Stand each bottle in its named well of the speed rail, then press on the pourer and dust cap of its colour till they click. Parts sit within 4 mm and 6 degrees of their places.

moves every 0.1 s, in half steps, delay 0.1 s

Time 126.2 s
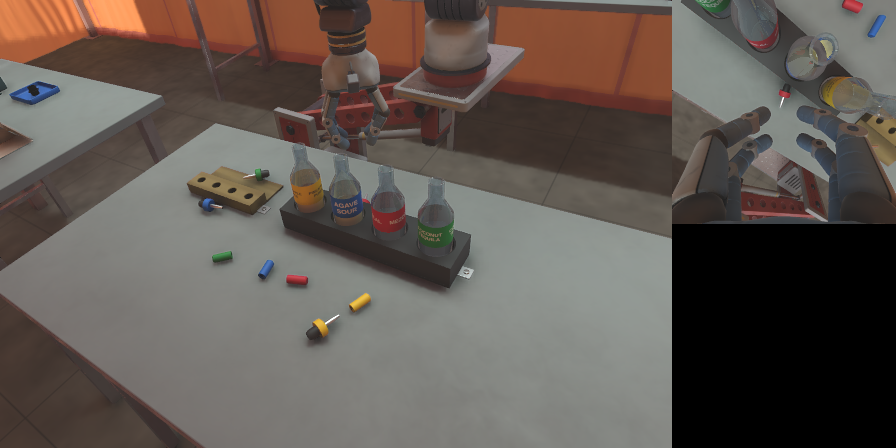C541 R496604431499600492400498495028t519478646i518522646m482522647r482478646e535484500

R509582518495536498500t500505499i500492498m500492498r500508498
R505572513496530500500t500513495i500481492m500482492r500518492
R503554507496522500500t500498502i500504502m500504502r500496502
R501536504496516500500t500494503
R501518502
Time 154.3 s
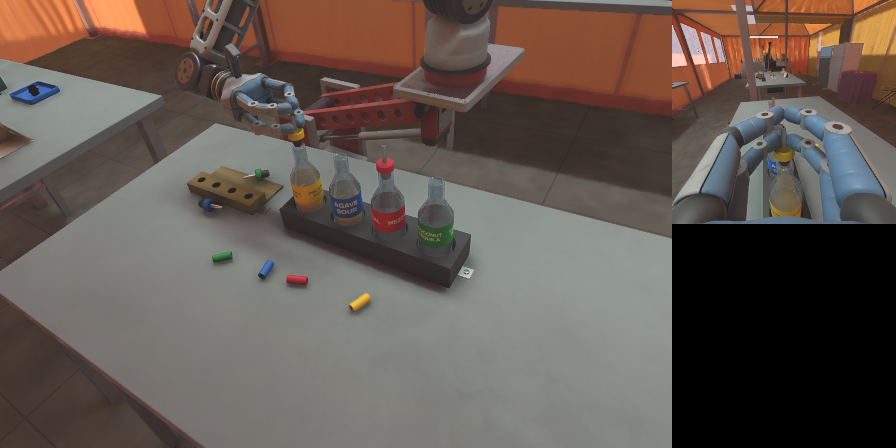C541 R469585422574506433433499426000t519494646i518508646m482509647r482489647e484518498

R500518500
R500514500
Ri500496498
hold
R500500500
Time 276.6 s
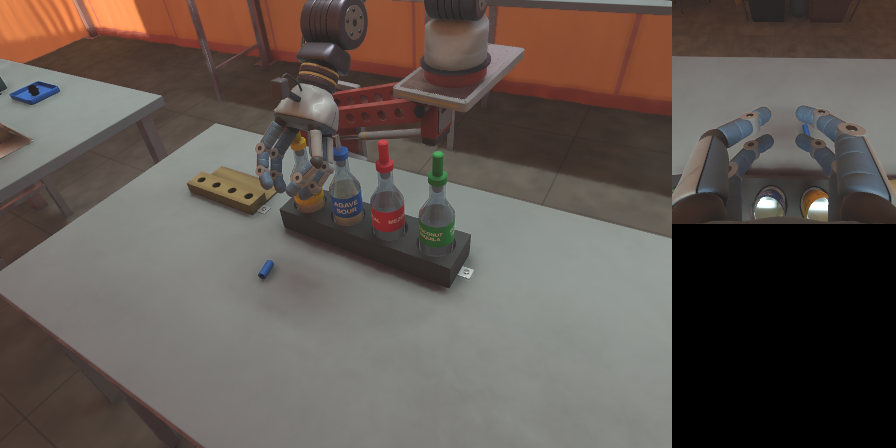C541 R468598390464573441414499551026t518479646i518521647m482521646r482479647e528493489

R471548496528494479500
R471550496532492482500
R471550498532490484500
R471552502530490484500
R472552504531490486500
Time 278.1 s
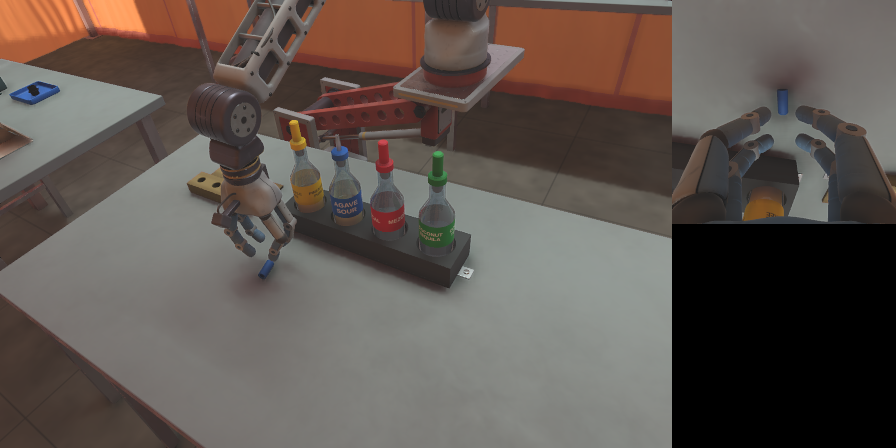C541 R452630395500600500406500535026t518479646i518521647m482521646r482479647e503530464

hold
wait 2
R502514499
R502528499
R502538499
R501538502
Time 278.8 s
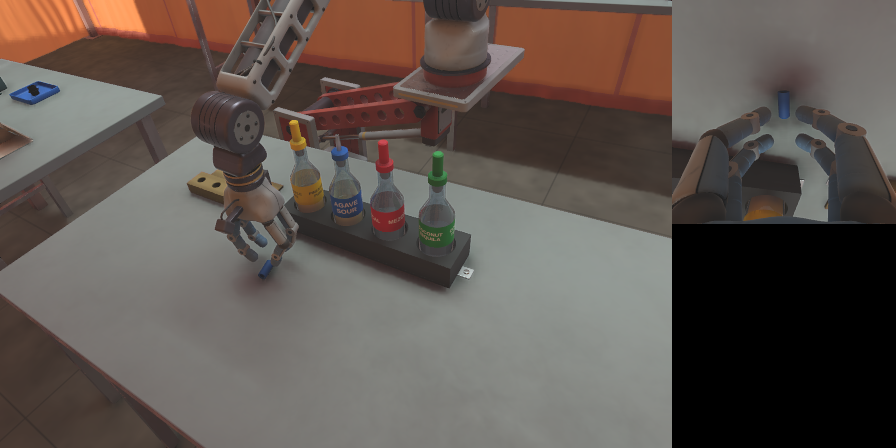C541 R452635394500600500406500535026t518479646i518521647m482521646r482479647e503533463

R501530502
R500516500
hold
R500504500t500501500i500498500m500499500r500501500
Rt500505500i500495500m500496500r500504500
hold
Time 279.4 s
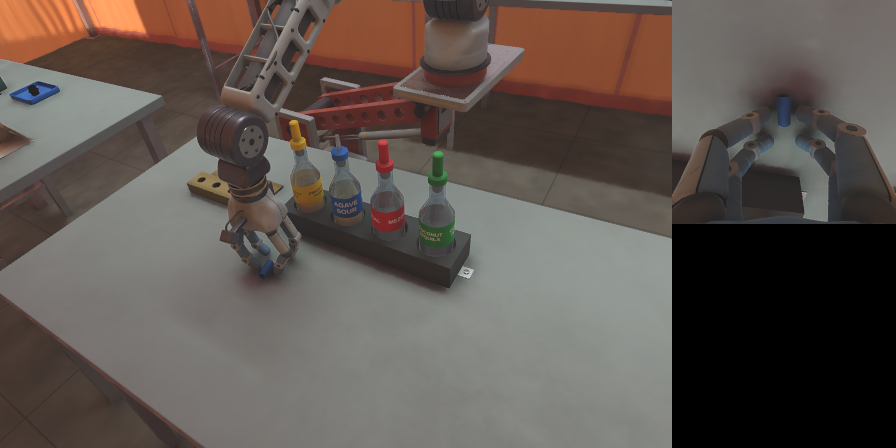C541 R452638395499600500406499535025t518479646i518520646m482521646r482480646e502534463

Rt500505500i500495500m500496500r500504500
Rt500505500i500495500m500496500r500504500
Rt500505500i500495500m500496500r500504500
Rt500505500i500495500m500496500r500504500
Rt500499500i500501500m500496500r500504500
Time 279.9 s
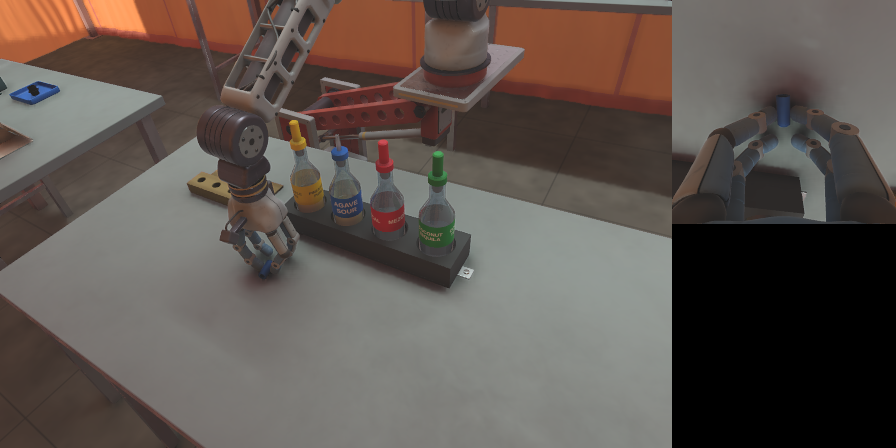C541 R452638394499600500406500535012t518486647i518514647m482515646r482485646e502534463

Rt500499500m500496501r500504501
Rm500496500r500504500
Rm500495500r500505500
Rm500495500r500505500
Rm500495500r500505500
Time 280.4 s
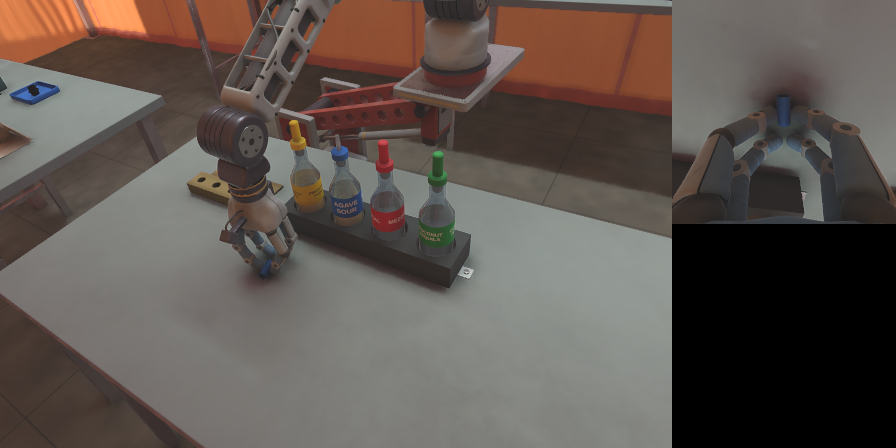C541 R452638395499600500406500535014t518485647i518516647m482509647r482492647e502534463

Rt500501500i500499500m500499500r500501500
Rt500507498i500491497m500492497r500507497
Rt500512495i500483493m500485492r500515492
Rt500515494i500480491m500481490r500519490
R500496500
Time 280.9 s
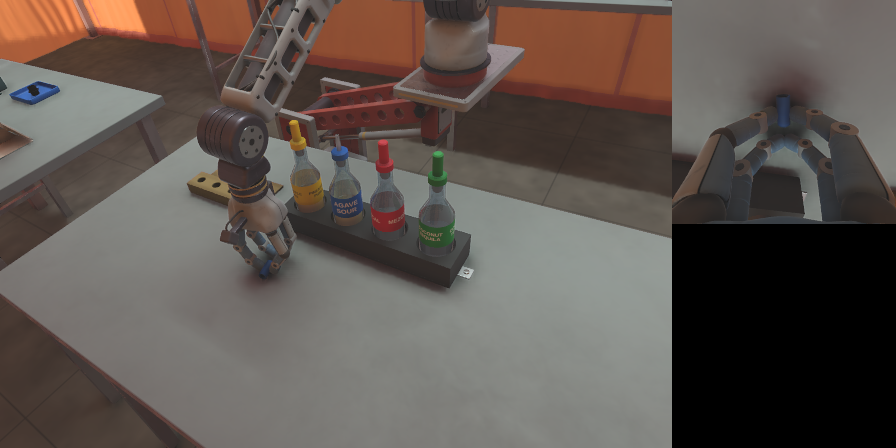C541 R452639394500600500406500535010t518488646i518513646m482506646r482494646e502534463

R500486500
R500470500
R500462500
R500466500
R500476500
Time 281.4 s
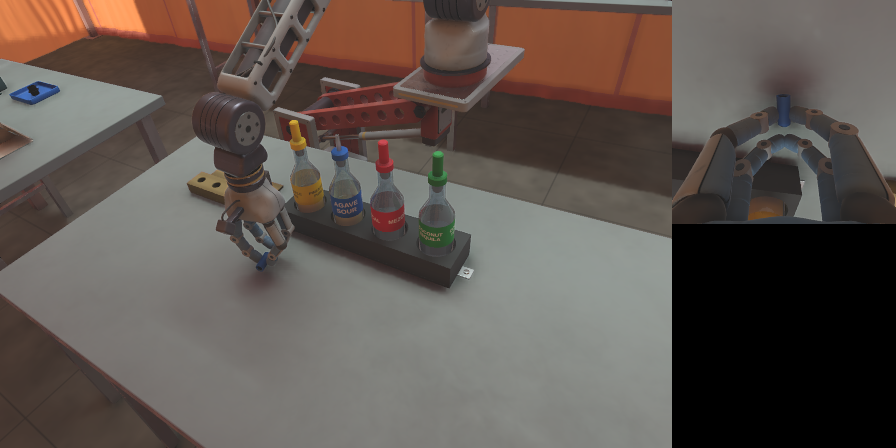C541 R452632395499600500406500535009t518488646i518513646m482506646r482495646e503531464

hold
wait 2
R500500500
R500498500
R500488500502498499500
R499474498503498501500
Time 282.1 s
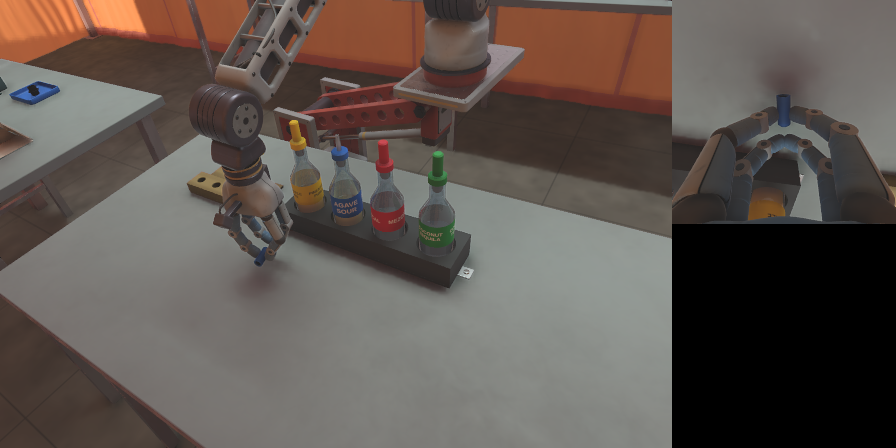C541 R452630395500600500406500535009t518488646i518513646m482506646r482495646e504530464

R502460495504494505500
R508454493506488511500
R511454489512482515500
R514458486516478520500
R516464485517476522500
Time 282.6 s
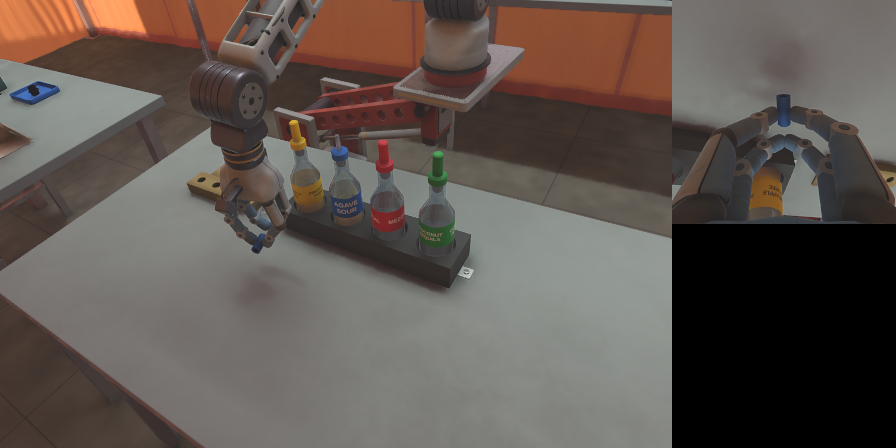C541 R454619393491599506404489524009t518488646i518513646m482506646r482495646e509526463

R517464487517474522500
R518466491517474523500
R520466490517474523500
R521466492517474523500
R519466495517474522500
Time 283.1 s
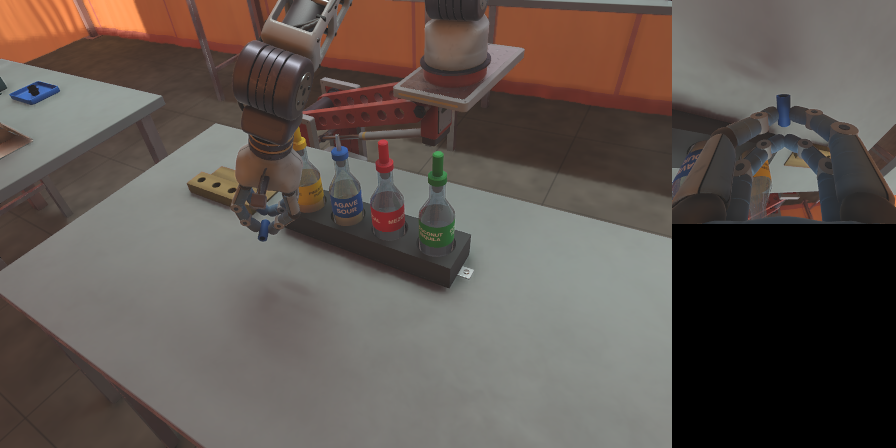C541 R457611391470594516405469501009t518488646i518513646m482506646r482495646e518523460

R520466497517474522500
R522470496517474523500
R523468498517474523500
R522468500517474523500
R522466500517476522500
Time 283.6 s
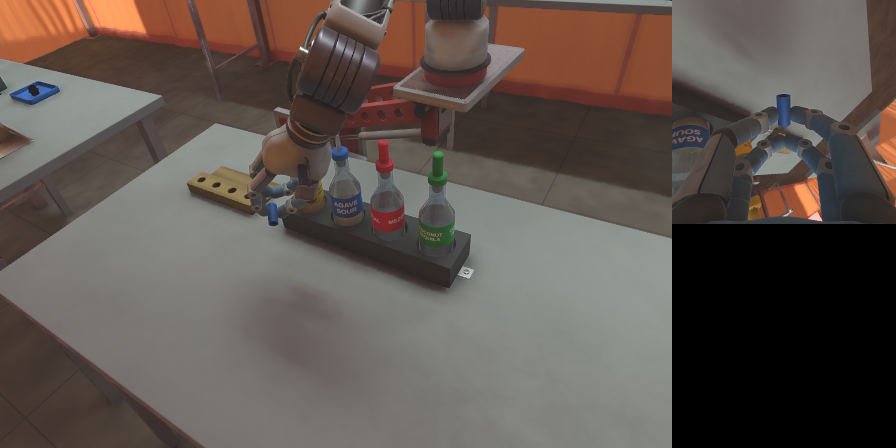C541 R463601390445581519418451470009t518488646i518513646m482506646r482495646e530516460

R524468502517476522500
R522470502517474523500
R523470504517474523500
R523470504517474522500
R524468506517474522500
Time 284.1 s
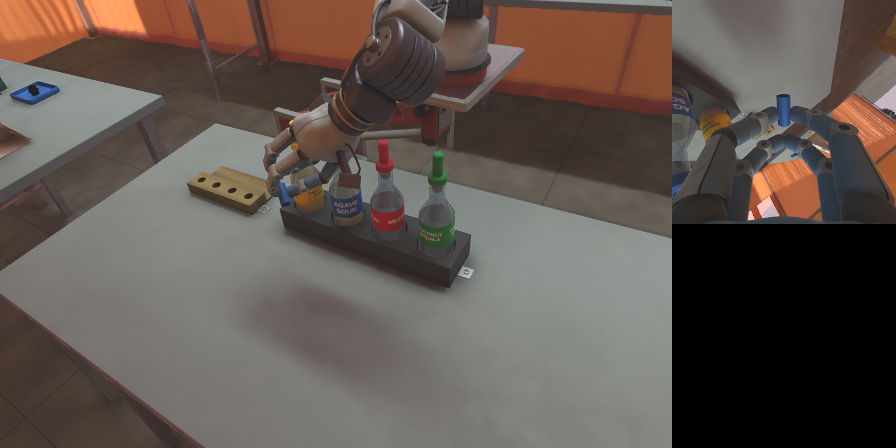C541 R468592390427566516437443447009t518488646i518513646m482506646r482495646e537511462

R524470506517474523500
R524470508517476523500
R525470510517476523500
R523472511517474522500
R523472511517474522500
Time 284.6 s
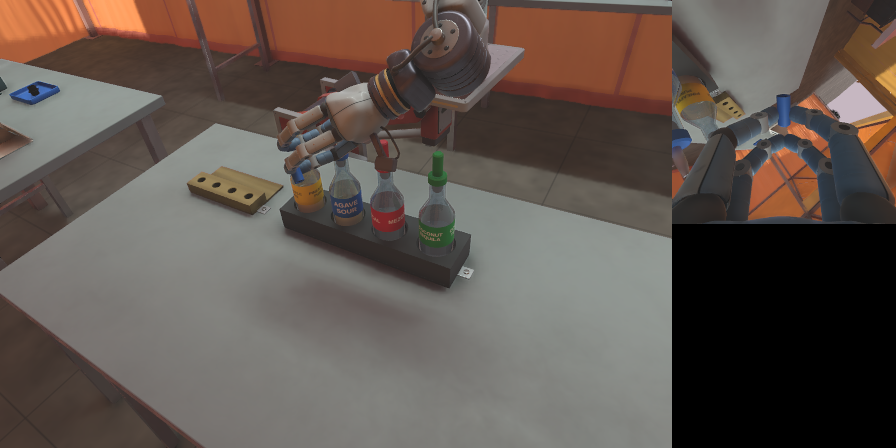C541 R474583392411546504467443424009t518488646i518513646m482506646r482495646e546503468

R524472512517474523500
R525472514517474523500
R525474514517474522500
R523476517517476522500
R524476519517476522500
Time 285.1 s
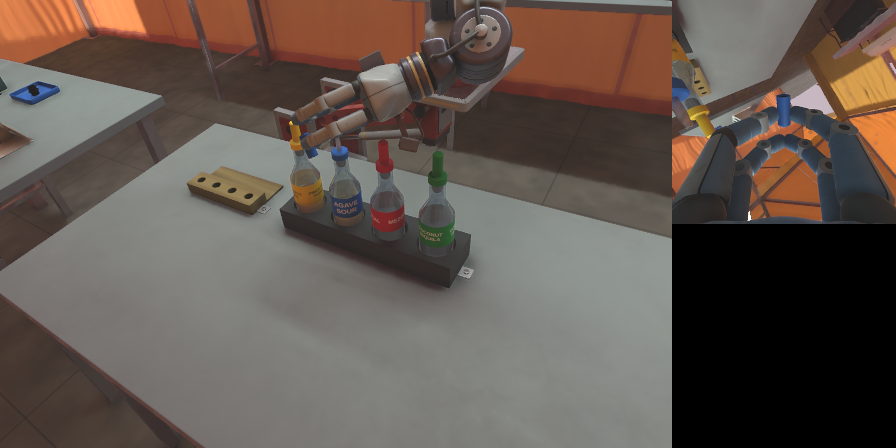C541 R480576395405529489496451413009t518488646i518513646m482506646r482495646e550498474

R523476521517474523500
R521478522517474523500
R522482524517474522500
R521486528517474522500
R518492532515474524500
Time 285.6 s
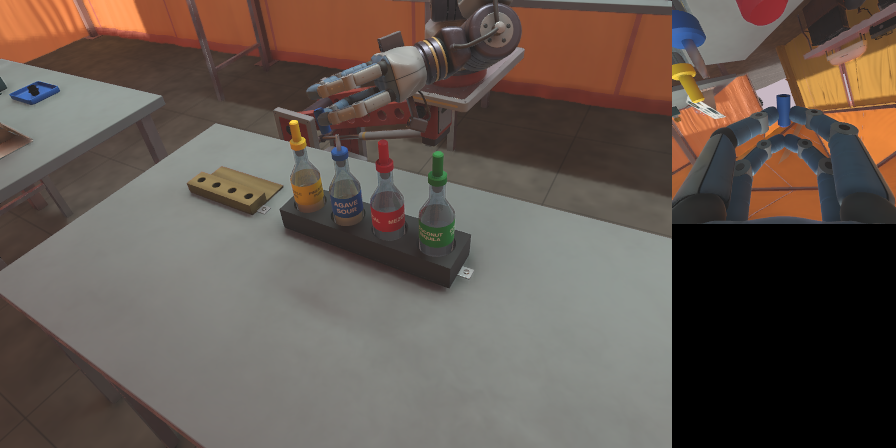C541 R486569400406512469526468409009t518488646i518513646m482506646r482495646e552492481

R514500533515476524500
R511508534517476522500
R506518534517476522500
R502526527514478520500
R500532522513480517500
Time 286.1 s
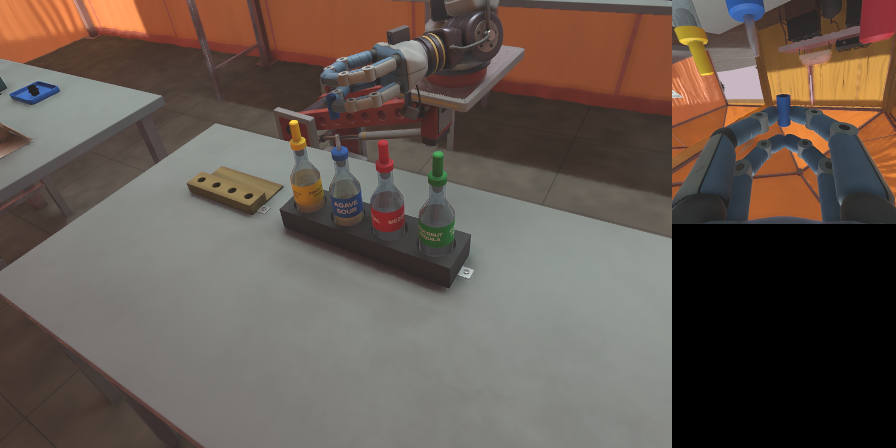C541 R490570408414499449551489415009t518488646i518513646m482506646r482495646e551489486

R499528513508486510500t500513494i500482493
R499522509504492505500
R501512502
hold
hold
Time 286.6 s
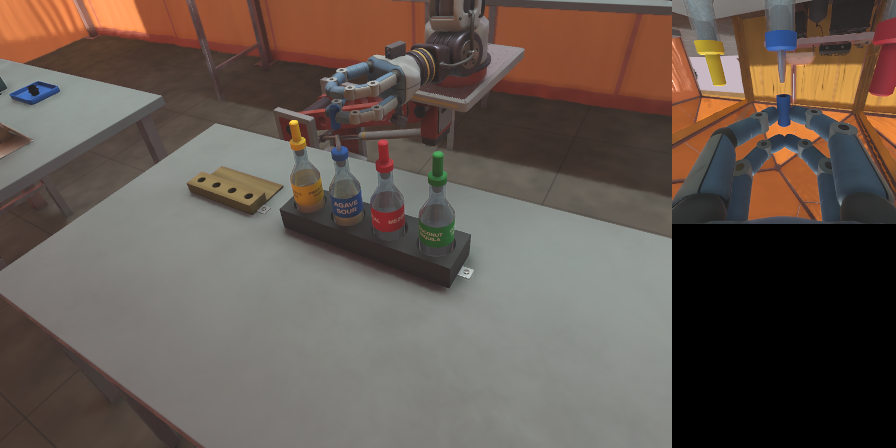C541 R490576411421495439561500421009t518488646i518513646m482506646r482495646e547491483

hold
hold
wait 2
R498506501
R498512501501500502500
R498518501499500503500
